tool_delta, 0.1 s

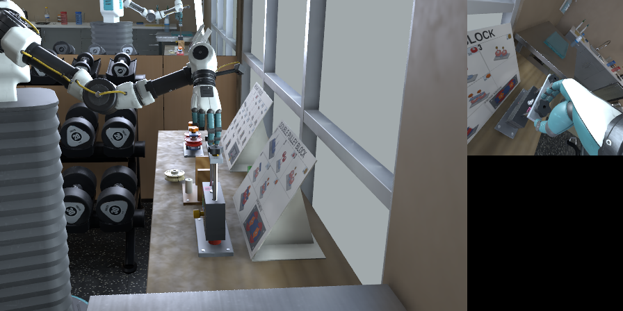R -50 390 1414, 0 100 0, 16 0 -99, 46, tips 15 17 124, 24 77 125, 6 78 125, -10 40 64, -22 39 59. Base. Camera 661, 1 30 95, 100 -2 0

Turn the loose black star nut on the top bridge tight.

R499502499500500442499t500499500i500500500m500500500r500500501l500500500
